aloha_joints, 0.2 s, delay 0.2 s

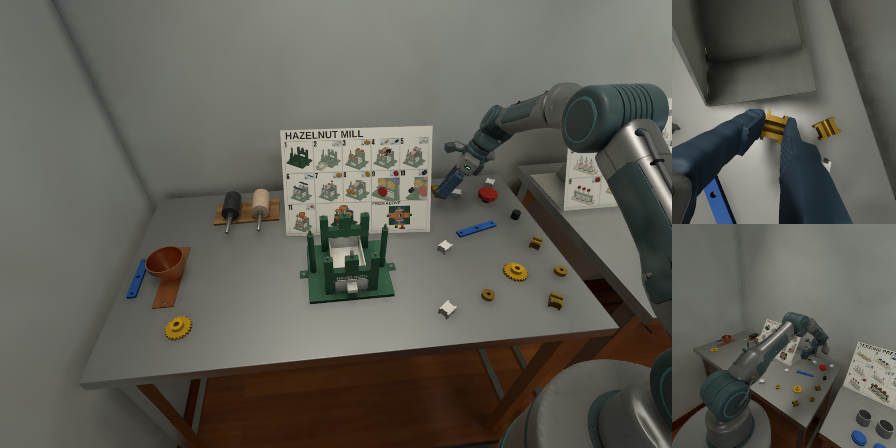R joints 3 62 61 31 58 99, 764 72 59, 7 43 -90, 88 -44 -15, 25. Torso joints 192. Base. Camera -81 459 713, 74 -5 -67, -8 -100 -2
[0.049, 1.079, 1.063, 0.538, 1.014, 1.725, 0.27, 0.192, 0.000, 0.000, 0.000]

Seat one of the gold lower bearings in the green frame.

[0.020, 0.875, 1.198, 0.507, 1.080, 1.759, 0.00, 0.192, 0.000, 0.000, 0.000]
